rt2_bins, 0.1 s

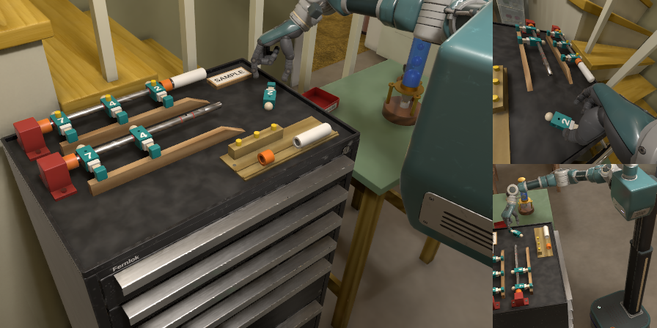R 618 -391 69, -12 25 -96, 85 52 3, 36, tips 15 12 124, 15 82 126, 7 44 74, -10 40 66, -21 39 59. Base. Camera 19 472 651, 47 -61 -64, -78 -63 2

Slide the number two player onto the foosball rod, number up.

0 127 128 123 128 128 128 160 128 128 128 128 128 128 128 128 128 128 128 128 128 128 128 128 128 128
